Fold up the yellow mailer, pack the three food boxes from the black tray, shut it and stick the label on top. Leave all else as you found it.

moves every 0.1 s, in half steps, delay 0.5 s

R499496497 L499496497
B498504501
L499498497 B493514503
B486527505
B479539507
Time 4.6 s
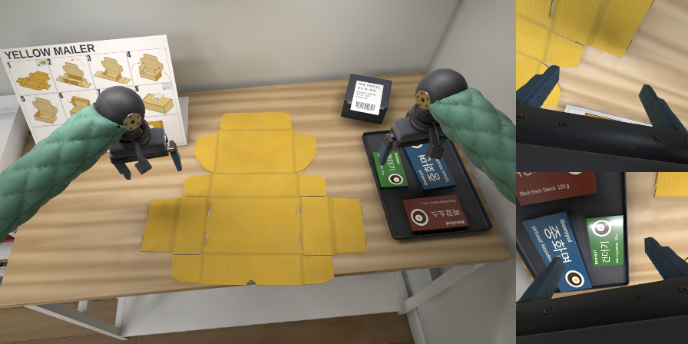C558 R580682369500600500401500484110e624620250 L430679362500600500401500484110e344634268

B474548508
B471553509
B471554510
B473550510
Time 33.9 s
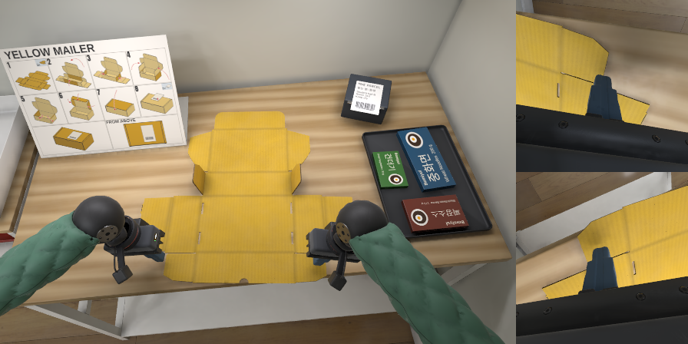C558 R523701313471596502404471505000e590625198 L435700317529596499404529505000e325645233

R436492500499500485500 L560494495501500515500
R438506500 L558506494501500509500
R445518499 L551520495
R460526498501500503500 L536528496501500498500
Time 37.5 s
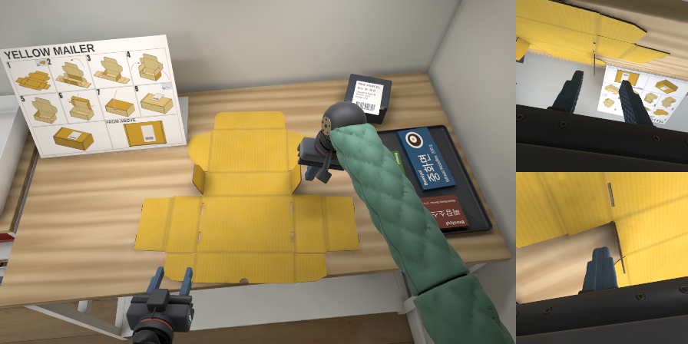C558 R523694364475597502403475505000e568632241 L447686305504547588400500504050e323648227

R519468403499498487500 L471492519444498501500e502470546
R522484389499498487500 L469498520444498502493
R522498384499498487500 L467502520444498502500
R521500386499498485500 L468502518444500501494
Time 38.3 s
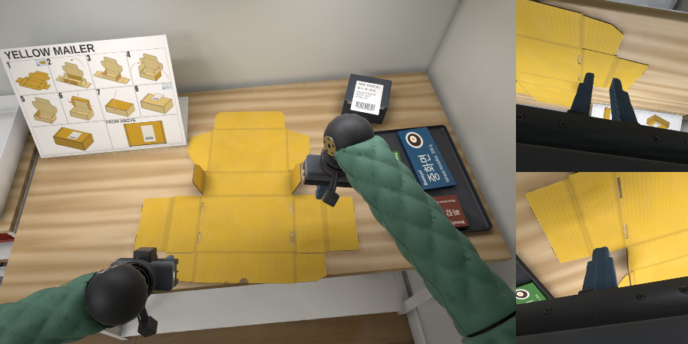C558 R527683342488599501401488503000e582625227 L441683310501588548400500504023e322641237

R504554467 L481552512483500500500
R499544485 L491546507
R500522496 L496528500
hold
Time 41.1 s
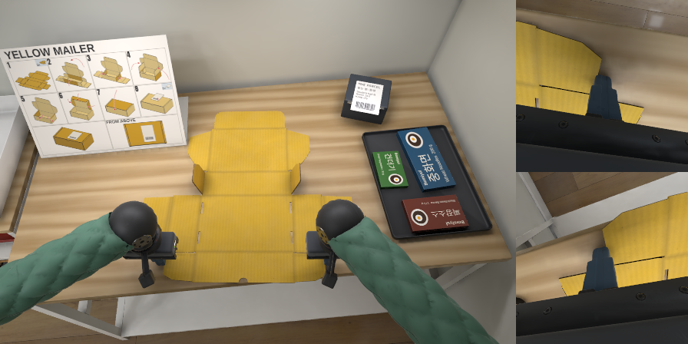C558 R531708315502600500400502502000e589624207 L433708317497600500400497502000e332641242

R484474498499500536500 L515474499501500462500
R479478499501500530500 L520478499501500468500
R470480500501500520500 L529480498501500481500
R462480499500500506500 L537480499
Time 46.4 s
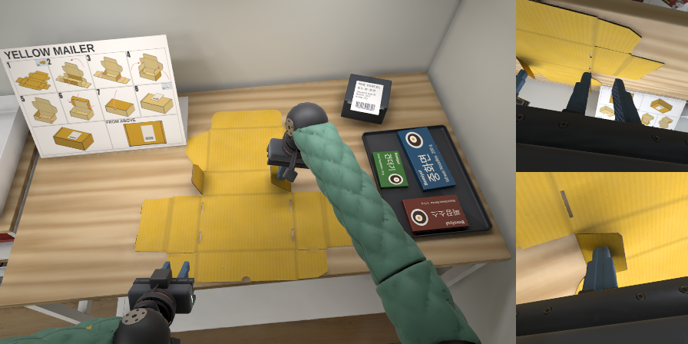C558 R505700368476597500403476500000e558636247 L448687308501570572400500502030e325643236

R546402491501500481500 L487496506475498499495
R555434461499500478500 L488498504477498500500
R560466426500500477500 L488498504477500500500
R562488402499500480500 L488500504475500499500e509486521
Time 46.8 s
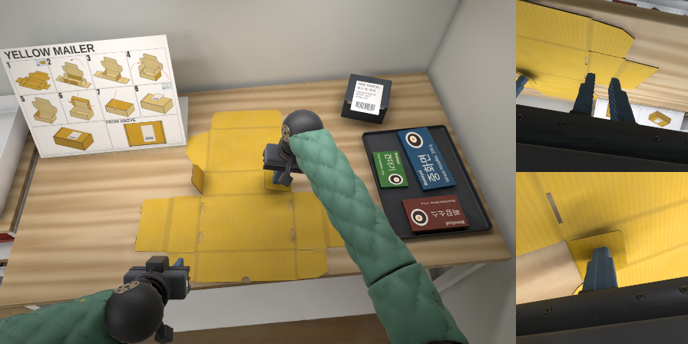C558 R503703368475597500403475500000e556638247 L446687309501581559400501502020e325641239

R563494395499500485500 L488500504475500499490
R554502396 L488502504477500500500
R549510397 L485506505477500500500
R545514395498500499500 L478516513475500499500
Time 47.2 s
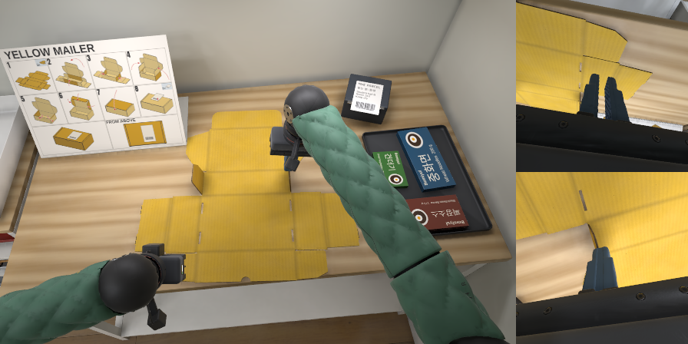C558 R511685365488599501401488500000e566630247 L443686311501590544400500501010e325639241

R543518396 L472528517477500500500
R541530402 L470536519477500500500
R536540415 L474538512478500501500
R524548443 L482532508483500500500
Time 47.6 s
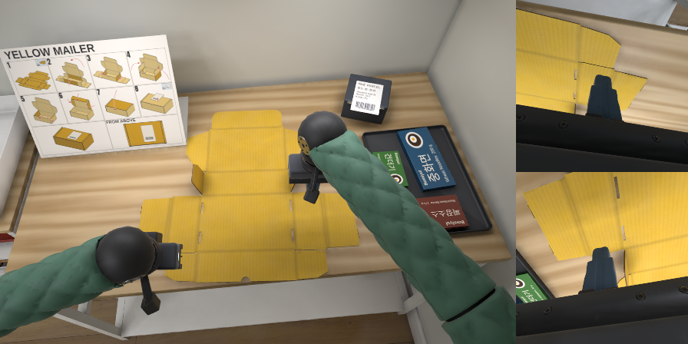C558 R522684348499600501400499500000e581624232 L442687312501596529400501501000e326637244

R513548466 L488526504487500500500
R503532486 L493514502492500499500
hold
hold
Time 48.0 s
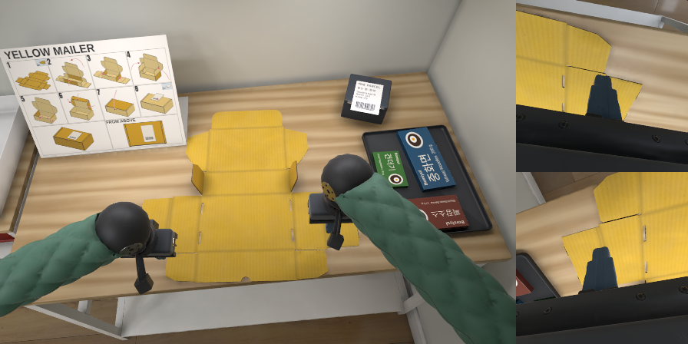C558 R532689324500600500400500500000e594616214 L437693316501599510400501501000e327637245

hold
R489520500 L489522494501498503500e505500504
R482542502501500498500 L484544492
R484542503 L486544493501498503500
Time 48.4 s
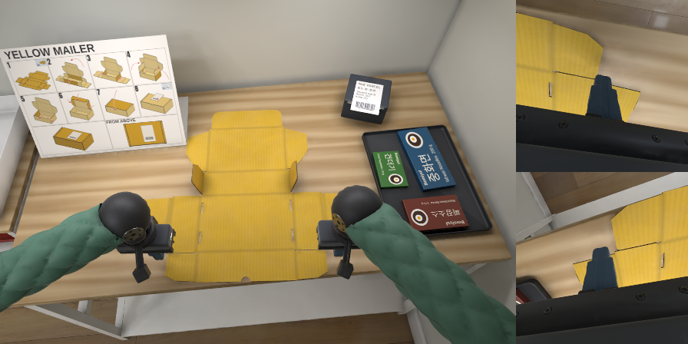C558 R536698316499600500400499500000e595616208 L434699317501600500400501501000e329637245

R494524500 L495524496
R498514499 L501512498
R501508498 L501508498
R501506498 L499508497
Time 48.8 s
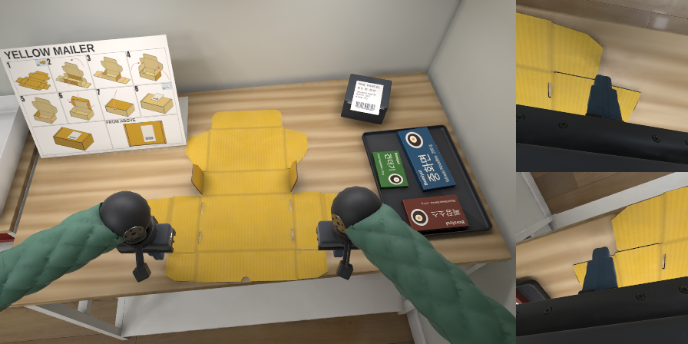C558 R535700317499600500400499500000e595617208 L434700317500600500400500500000e329637245

R499506497 L499508497
hold
hold
R493504497 L503506497
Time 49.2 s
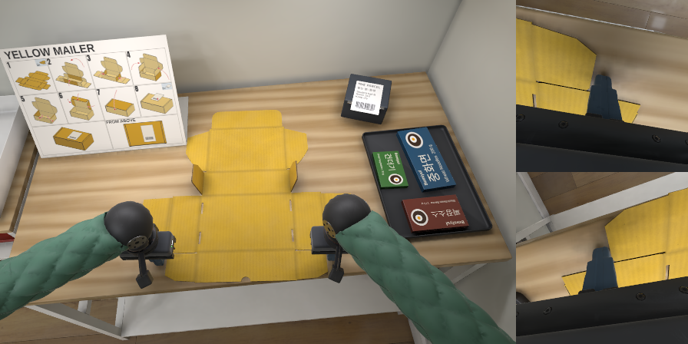C558 R533707317500600500400500500000e591621208 L432707316499600500400499499000e329639244

R486504497 L510506497
R482504496 L514506497
R482504496 L516504497
R484502496 L514504497
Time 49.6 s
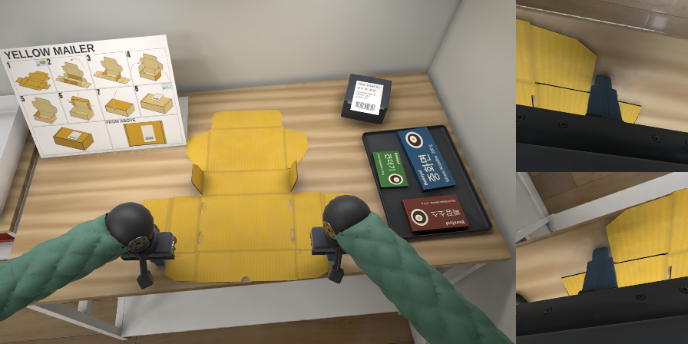C558 R534708317500600500400500500000e591622209 L432708316499600501400499499000e330639244

R482502497 L517504496
hold
hold
hold
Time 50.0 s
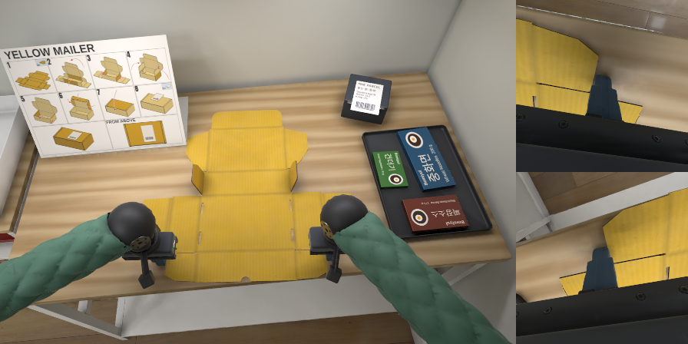C558 R533708317501600500400501500000e590622209 L433708316499600500400499499000e331639244

R484498496500498500500 L517500496500500500500
R484494496502498494500 L517496496500500504500
R484490496502500494500 L517492496500500504500
R484484496501500498500 L517486496502502501500
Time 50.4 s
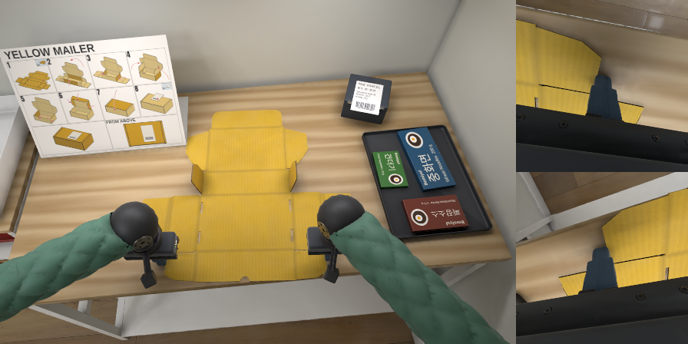C558 R532708317502600500400502500000e590623210 L433708316497600500400497499000e331639245

R482480496 L517480496501502498500
R481480493 L517476496
R483486494500500504500
hold
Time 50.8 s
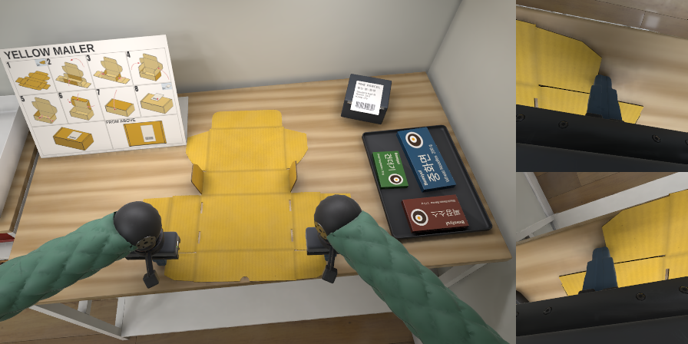C558 R532708317506600500400506499000e590623210 L433708316493600500400493499000e333639246

R484498496 L514496497
hold
R493498497500500506500 L507496498500500494500
R497490497500500517500 L501492498500500483500
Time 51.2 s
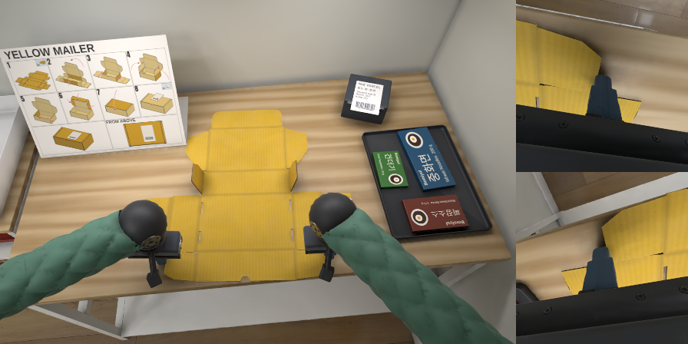C558 R532705317509600500400509500000e590622211 L433705317490599500401490499000e334638247

R495484496500500528500 L501486496500500472500
R491480497500500534500 L503482497501500464500e467510473
R489480496499500538500 L508480496502500460500
R484480498500500540500 L513482499500500460500
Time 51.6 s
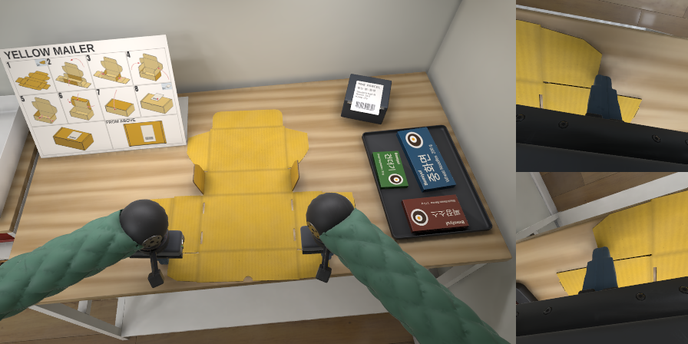C558 R530705317508600500400508500000e590622211 L435705316491600501400491500000e334638247

R479482499501500539500 L522482499501500462500
R471482498501500526500 L530482500502500473500
R463480497500500511500 L535480498
R452480497500500496500 L546480498499500504500
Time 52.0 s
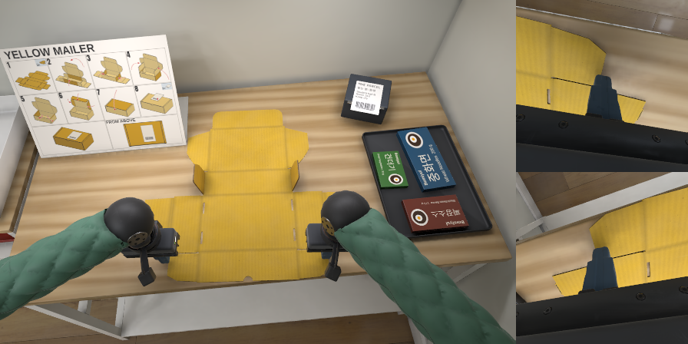C558 R529703317492600500400492500000e592621207 L436703316508600500400508500000e329640243

R448482498500500487500 L551482500500500513500
R439484498500500483500 L560486499500500517500
R435492497499500485500 L560492499501500515500
R437506496 L558506498501500509500e567494533
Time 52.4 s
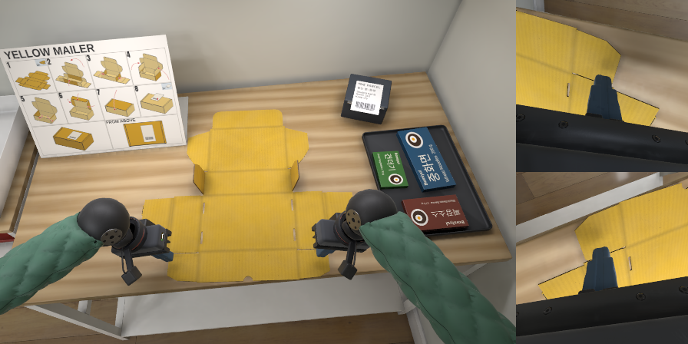C558 R525699317468595501405468500000e592621203 L440699316532595501405532500000e325643236

R444520496 L550520497
R459528495501500503500 L537528497501500498500
R474526497500500504500 L525528496500500494500
R484528496500500504500 L511528498500500494500
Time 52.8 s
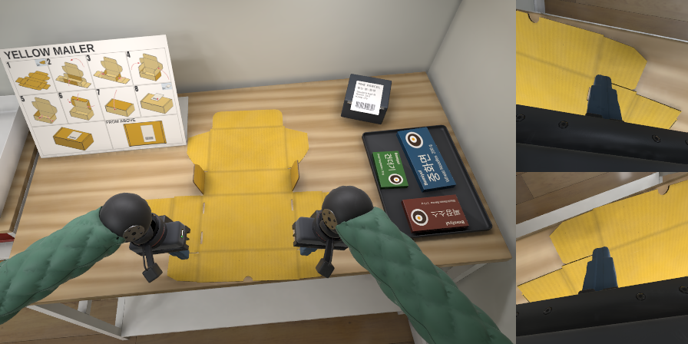C558 R515696317473596500404473500000e589624207 L451697316526597500403526500000e334642241

R490518498 L507518498
R499478497501500496500 L501476498500500504500
R509432499500500489500 L492432499500500511500
R523404500500500483500 L477404500501500515500e491464541
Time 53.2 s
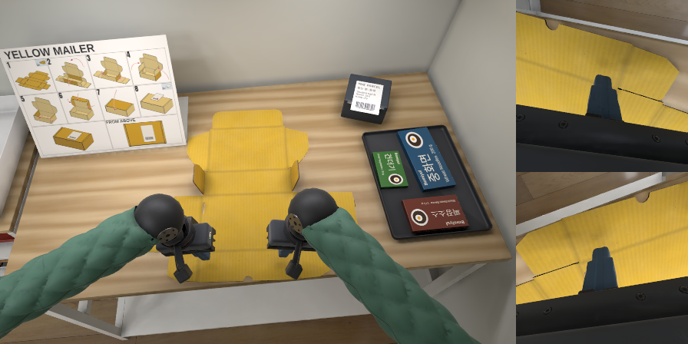C558 R504700317476597500403476500000e583630210 L462700316523597500403523500000e344643245

R533402504499500480510 L463406495502498518510e483462541
R525430524493498485508 L467438490515498518509
R515454551484498486512 L478468483528498517515
R509470567479498488500 L486490480533498514500
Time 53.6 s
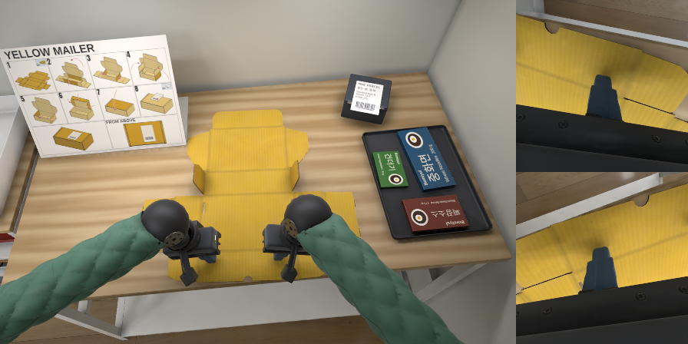C558 R502704317475597500403475500000e581632210 L464704316525597500403525500000e346644244

R508472576477498487515 L489492479536498513514
R507476573479498488500 L489494479536498511500
R508480571479500488507 L487496478536498511506
R508486571480500490500e451484601 L489498479537498510500e486502493
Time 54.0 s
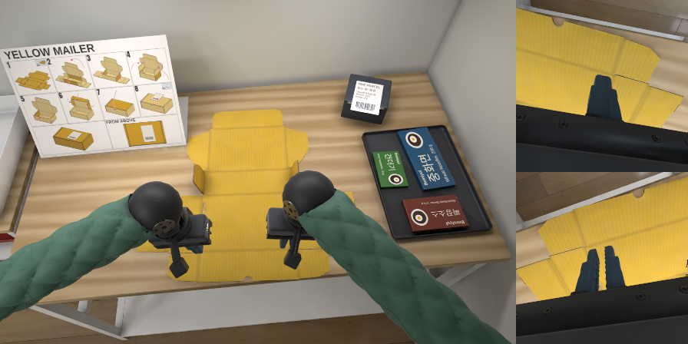C558 R507685319487599499401487500010e587624216 L458686316513599505401513499004e342638250

R505494572481500493506e462464608 L492498482538498506506e486502491
R508500576482498496500e466452607 L492500486540500502500e485506488
R506508575481500499507e452464600 L492500486540500502505e487508484
R504512574481500499500e442468598 L492500486540500502500e489510483
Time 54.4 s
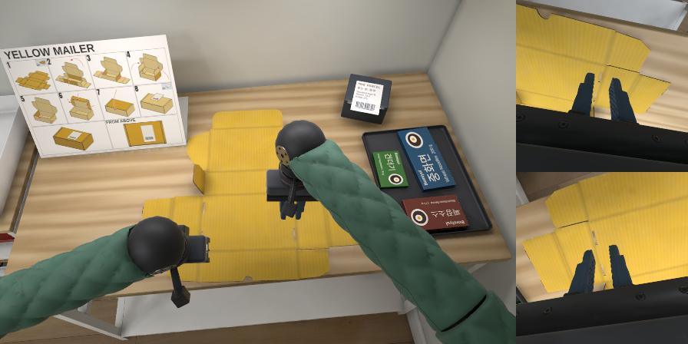C558 R510681334495598483400495500021e578625235 L456685312504596529400504500022e337638248

R503514572483500500506e432476592 L494500487539500499506e491510484
R505512566485500499500e424486583 L494502487539500499500e492510482
R504510559485500499503 L492502486539500499505e496510483
R501508548487500500500 L493502485540500500500e497510484
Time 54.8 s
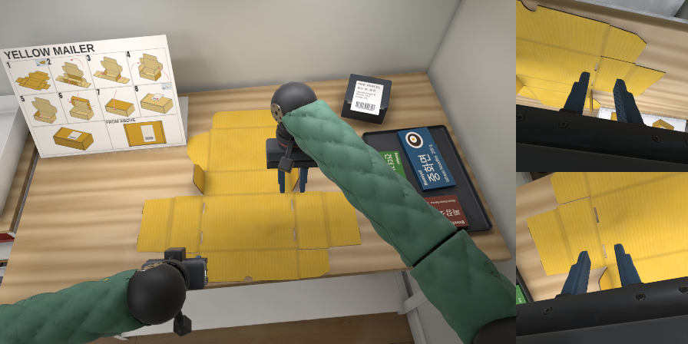C558 R511680349500595469400500499034e572619255 L454685309499584554400500499034e333639245

R501504532492500499500 L494502487538502501500
R501502515 L497500490523502500500
hold
L499496497502500501500
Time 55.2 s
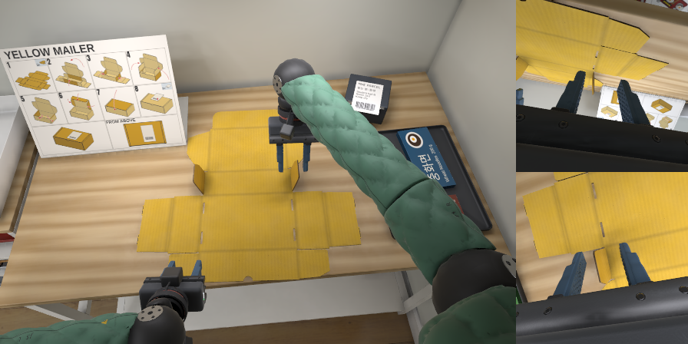C558 R513683365500590456400500500047e561614272 L453685307499567574400500499045e330641241

hold
R500496494502500501482 L496498499497498501490
R507490475513500500500 L487498506481498499500
R516484452525500501460 L481498512462500499480e487484517
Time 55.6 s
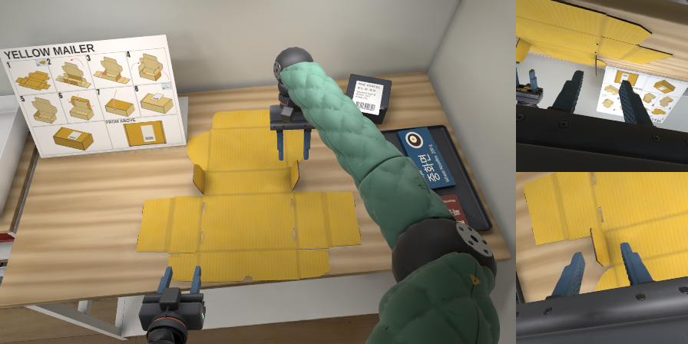C558 R513685373500587450400500500050e551613280 L452687305500547588400500500050e329643238

R525480428540498502474 L477496515452500497500e485476524
R532478409546498502489 L476496512449498498490e490474528
R537484396538500501500 L475496510449498498500
R539496391527500502500 L474494512449500498490
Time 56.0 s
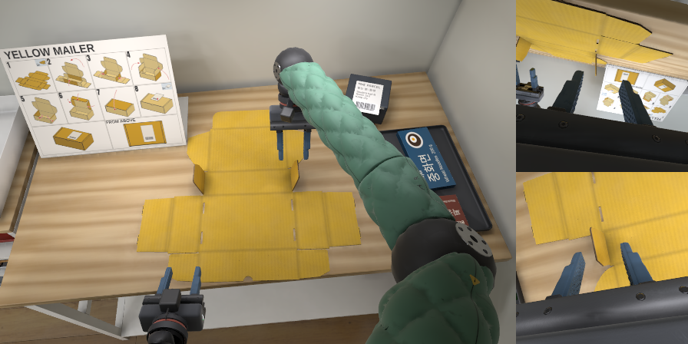C558 R514685372500587451400500500050e552613280 L452686305499547588400499499050e329643237

R542508392521500501500 L473498515449500498500
R544516393518500503500 L473500515449500498490e506478530
R544522393516500502500 L472506513449500498500e510480529
R544526393516500502500 L470510512451500499500e514484526
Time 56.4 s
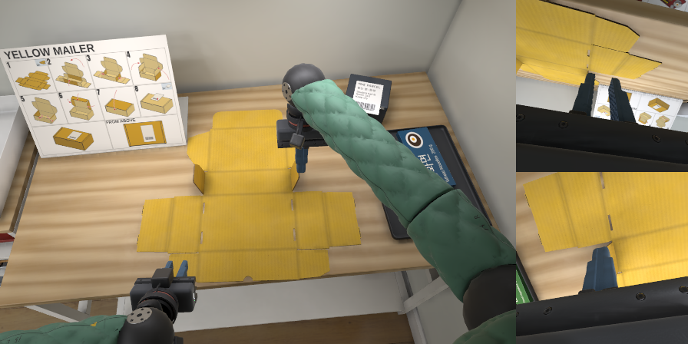C558 R518682360501596473400500499000e574611261 L448687308499571570400500499020e326640241

R539540408513500500500 L465530515455500500500e516492519
R528552429508500501500 L461546519462500499500e517496513
R514556458 L466550517470498500500e518500509
R505546481502502501500 L474540512479498499500
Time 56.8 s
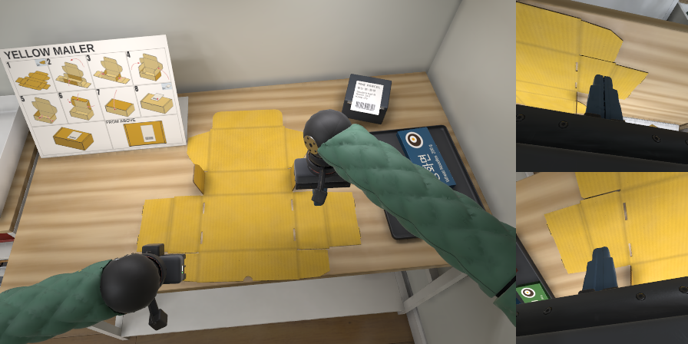C558 R527683338500600490400500498000e594602240 L443687311499591541400500499000e324636245

R500528494 L488522504487500500500
hold
hold
hold
